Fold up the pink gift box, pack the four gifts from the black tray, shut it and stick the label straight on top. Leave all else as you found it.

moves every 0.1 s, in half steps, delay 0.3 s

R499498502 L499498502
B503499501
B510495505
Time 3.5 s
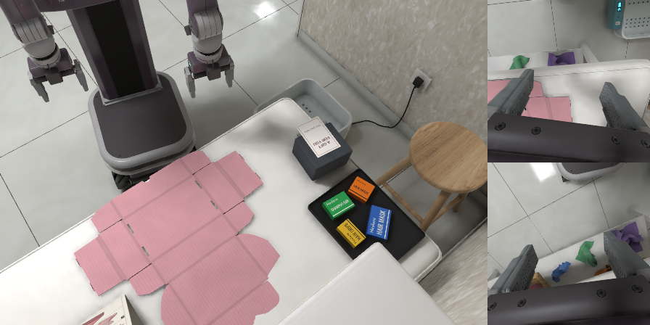C561 R386729430500600500593500537094e381603438 L483725432500600500593500536094e469608465

B520489511
B530484517
B540480521
B547476525
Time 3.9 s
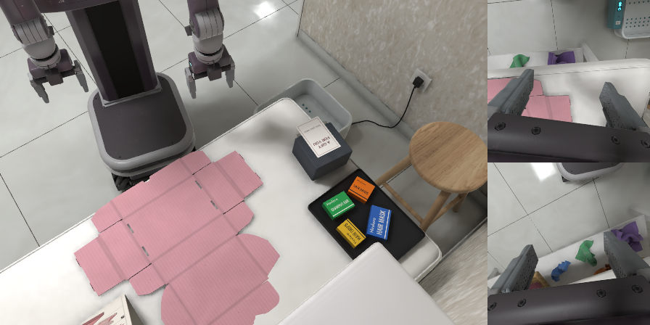C561 R387728426500600499592500538094e382603433 L484725430500600499593500538094e469608461

B553473528
B558471530
B560470532
B560470532
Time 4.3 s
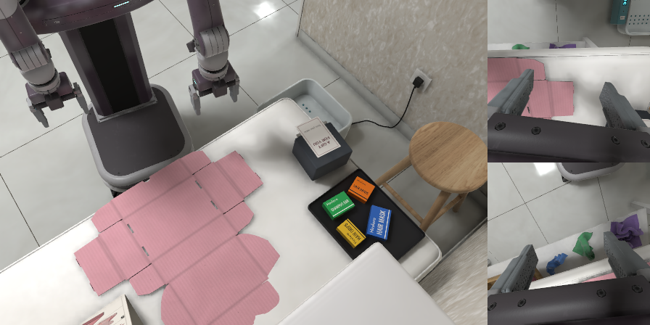C561 R391729403500600500589500545094e386603411 L488725415500600500590500544094e471608445

B559471531
B556473529
B551475527
B543478524
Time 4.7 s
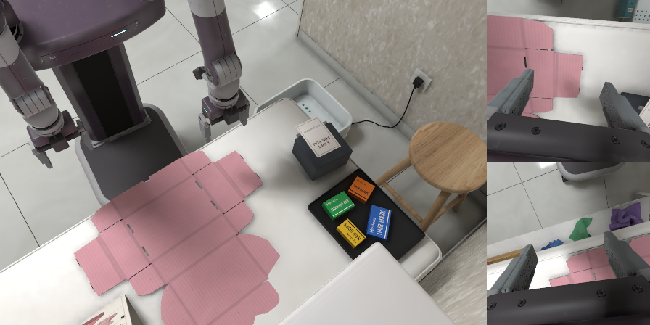C561 R400729375500600500585500553094e394603382 L496725395500600500585500552094e476608424

B535482519
B526486514
B516491509
hold
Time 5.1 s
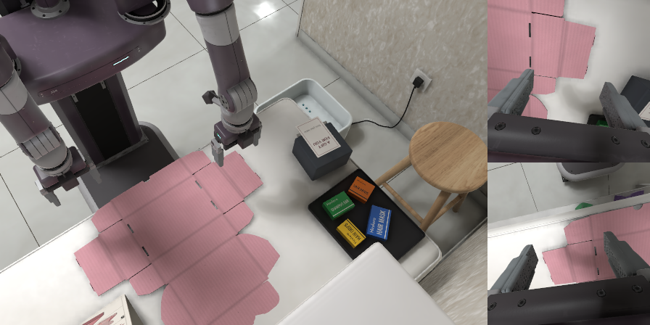C561 R409729354500600500581500559094e402603361 L502725381500600500581500558094e480608409

R499498504
hold
hold
hold
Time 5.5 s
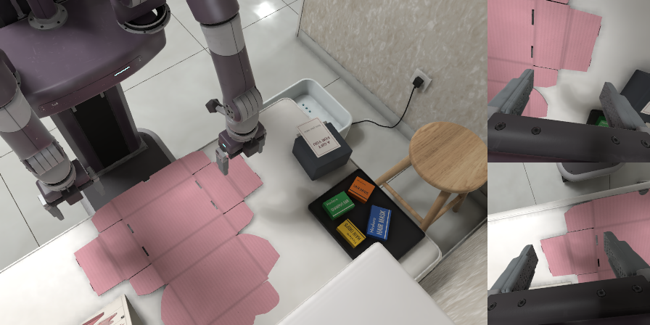C561 R411729350500600500580500560094e404602357 L504725378500600500580500560094e481608406

hold
hold
hold
R510482513500472500476e497486523 L456470479500500500476
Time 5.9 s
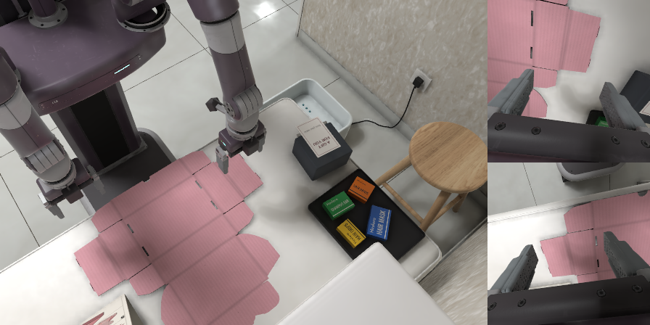C561 R411729350500600500580500560094e404603357 L504725378500600500580500560094e482608406

R522468524497446500500 L415440453
R525462529497434500500 L397426444
R524462531497434500500 L397426444
R527462531497434500500 L397428444
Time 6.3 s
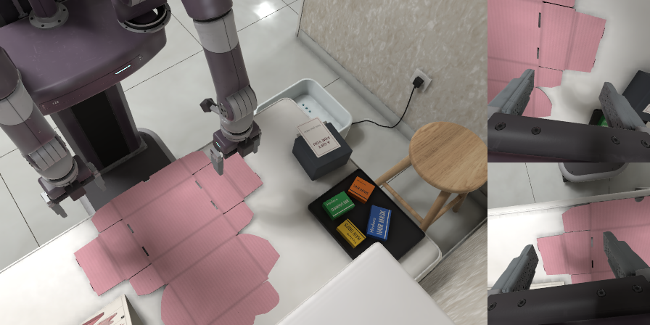C561 R413726352500600499567501575070e403600362 L496720374500600500580500560070e474604405

R528464529499434502500 L405434447500498503500
R528464529500434500500 L437458467
R527464531500436500500 L477482487
R528464532497436500500 L496496499
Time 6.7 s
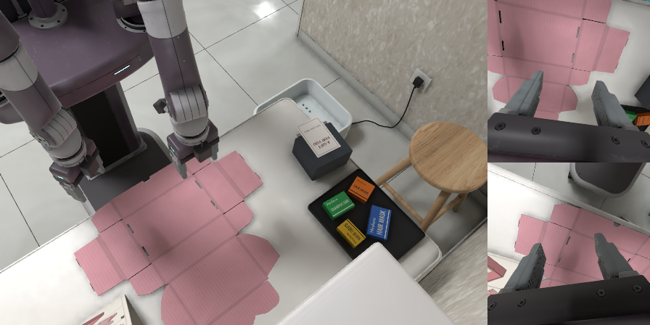C561 R419717359500600497523503597070e403593371 L474705362501600500580499560070e459596405

R528462532497434500500
R528462532497434500500
R526464528500440500500 L499498502
R517478518500462500500
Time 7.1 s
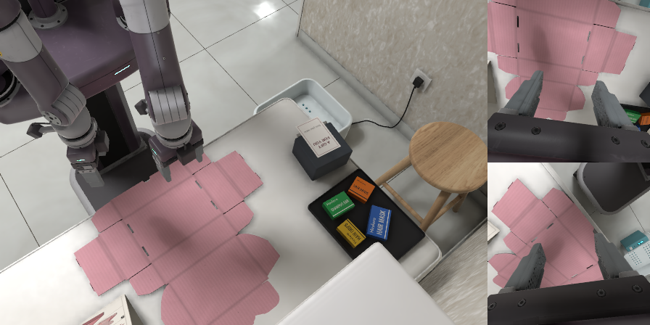C561 R425710365502600495475505597070e402588379 L472703360500600500580500561070e458595405

hold
R499500502500498500500
hold
hold
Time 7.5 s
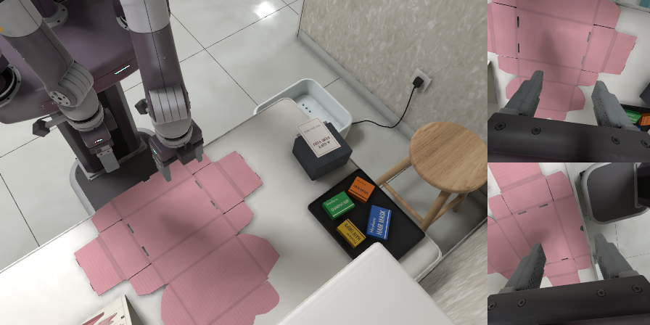C561 R429705369503600495448505585070e400585383 L471703360500600500580500561070e458595405

hold
R498498503
R498496503 L498496503
hold
hold
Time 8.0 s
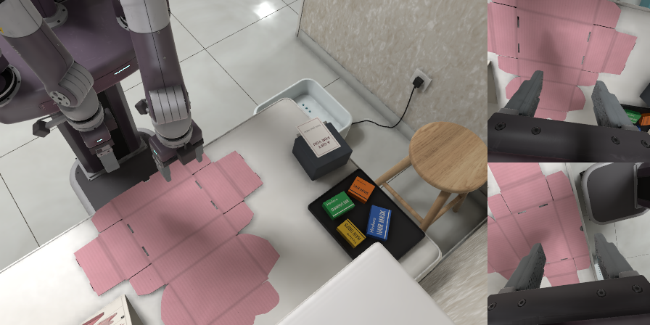C561 R429705369503600495448505585070e400585383 L471703360500600500580500561070e458595405

hold
R499500502
R499506502 L499504502
R499514502e501516498 L499514502e501514498
R499526502e500528500 L499526502e501526498
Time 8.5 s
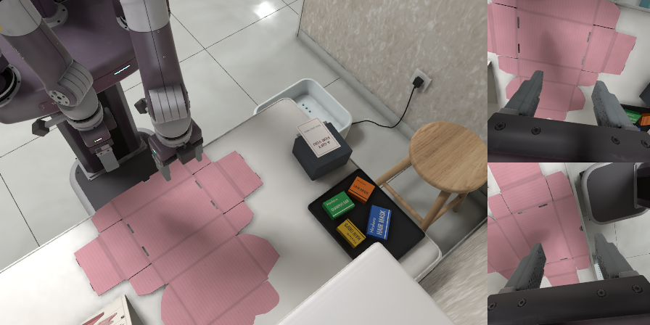C561 R428705369503600495448505585070e400585383 L471702360500600500580500561070e458595406

R499536502e497538500 L499536502e500538500
R499544502e503544500 L499544502e501544498
R499552502e508550496 L499554502e501550496
R499552502e508550496 L499552502e501548496
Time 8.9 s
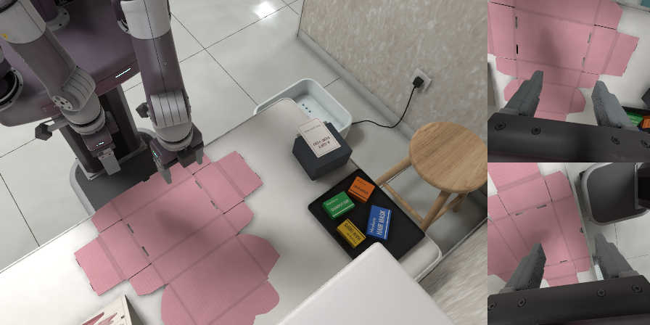C561 R428710369503600495448505585070e400590382 L471708360500600500580500561070e458600405

R499544502e501546498 L499544502e500544500
R499540502e497542500 L499540502e499542502
R499540502e497544500 L499540502e499544502
R499542502e497544500 L499542502e499544502
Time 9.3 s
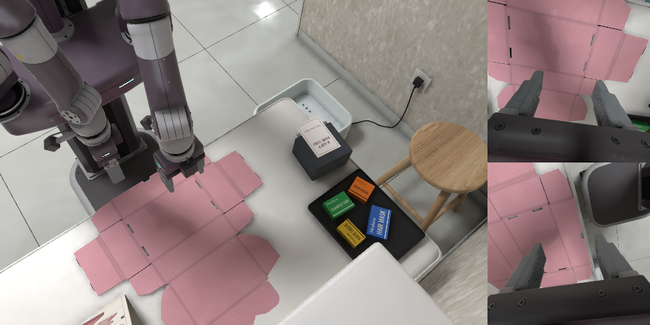C561 R428721369503600495448505585070e401600382 L471719360500600500580500561070e458610404

R500546500e501546498 L500546500e500546500
R500546500e501546498 L499546502e500546500
R499542502e500544500 L500542503e500544500
R498540503e499542502 L499538502e499542502
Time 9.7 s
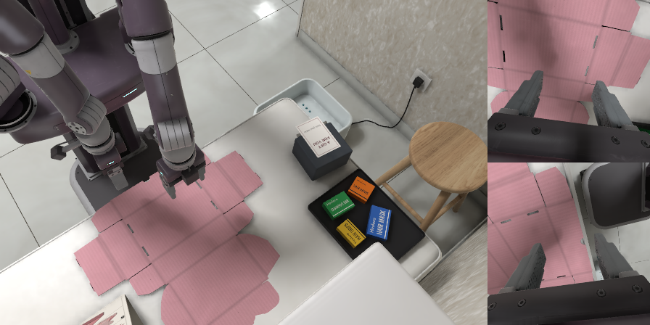C561 R428731369503600495448505585070e401610382 L471729360500600500580500561070e458620404

R499542502e500544500 L499542502e500544500
R499542502e500546500 L499544502e500544500
R500540500e497544500 L499542502e500542500
R499542502e500544500 L499540502e500542500
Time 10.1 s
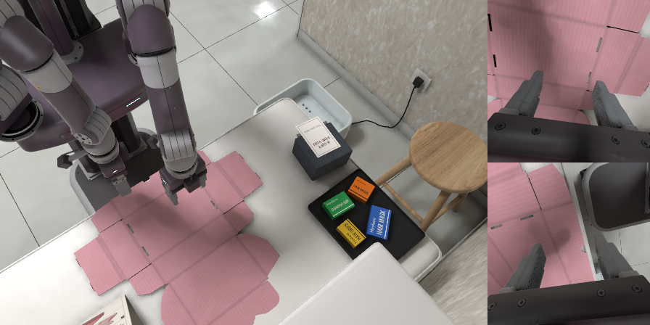C561 R428740369503600495448505585070e401620382 L471738360500600500580500561070e458629404

R499542502e501544498 L499540502e500542500
R499536502e497540500 L500536500e500540503
R502526501e489534504 L500526500e497536508
R499514502e490522503 L499514502e498522506
